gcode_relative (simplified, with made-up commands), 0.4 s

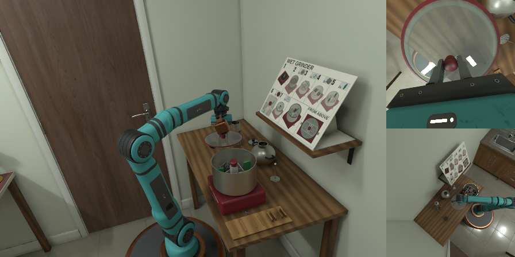R 314 335 230, 2 -7 -100, 99 -12 3, 31. Camera 385 -924 926, -16 88 -45, 99 12 -12

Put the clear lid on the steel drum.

G91 G1 X19.8 Y-89.0 Z27.2 A0.8 B0.0 C0.1 S0.0
